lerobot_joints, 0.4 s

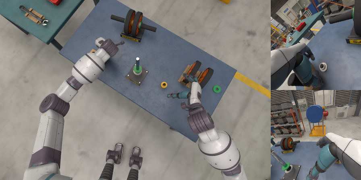R joints 38 55 -20 134 -145 73 -90, 629 -215 308, 29 55 -78, 88 -47 0, 119, tips 21 -14 152, 30 130 154, 6 130 155. L joints 66 28 -50 74 12 -94 78, 841 299 57, -10 8 -99, -62 -78 0, 28, tips 24 -25 133, 25 -92 135, 8 -54 93. Torso joints 504. Camera 408 -39 1154, 18 5 -98, 21 -98 -1
{"right_j1.pos": 38.3, "right_j2.pos": 54.6, "right_j3.pos": -19.8, "right_j4.pos": 134.4, "right_j5.pos": -144.9, "right_j6.pos": 73.2, "right_j7.pos": -89.8, "right_grip.pos": 100, "right_thumb_x.pos": 21.4, "right_thumb_y.pos": -13.6, "right_thumb_z.pos": 151.9, "right_index_x.pos": 29.9, "right_index_y.pos": 129.6, "right_index_z.pos": 153.6, "right_middle_x.pos": 5.8, "right_middle_y.pos": 130.3, "right_middle_z.pos": 154.5, "left_j1.pos": 66.4, "left_j2.pos": 28.0, "left_j3.pos": -49.8, "left_j4.pos": 74.2, "left_j5.pos": 12.3, "left_j6.pos": -93.8, "left_j7.pos": 78.3, "left_grip.pos": 23, "left_thumb_x.pos": 23.8, "left_thumb_y.pos": -24.7, "left_thumb_z.pos": 133.4, "left_index_x.pos": 24.7, "left_index_y.pos": -92.0, "left_index_z.pos": 135.0, "left_middle_x.pos": 8.4, "left_middle_y.pos": -54.2, "left_middle_z.pos": 93.1, "t1.pos": 503.9}

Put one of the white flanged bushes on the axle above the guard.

{"right_j1.pos": 38.3, "right_j2.pos": 54.7, "right_j3.pos": -19.7, "right_j4.pos": 134.3, "right_j5.pos": -144.8, "right_j6.pos": 73.1, "right_j7.pos": -89.9, "right_grip.pos": 100, "right_thumb_x.pos": 21.2, "right_thumb_y.pos": -13.5, "right_thumb_z.pos": 151.9, "right_index_x.pos": 30.0, "right_index_y.pos": 129.5, "right_index_z.pos": 153.6, "right_middle_x.pos": 5.7, "right_middle_y.pos": 130.2, "right_middle_z.pos": 154.5, "left_j1.pos": 66.4, "left_j2.pos": 27.3, "left_j3.pos": -50.1, "left_j4.pos": 73.0, "left_j5.pos": 11.6, "left_j6.pos": -92.8, "left_j7.pos": 78.6, "left_grip.pos": 24, "left_thumb_x.pos": 23.9, "left_thumb_y.pos": -24.7, "left_thumb_z.pos": 133.4, "left_index_x.pos": 24.7, "left_index_y.pos": -92.0, "left_index_z.pos": 135.0, "left_middle_x.pos": 8.4, "left_middle_y.pos": -53.5, "left_middle_z.pos": 92.9, "t1.pos": 503.9}
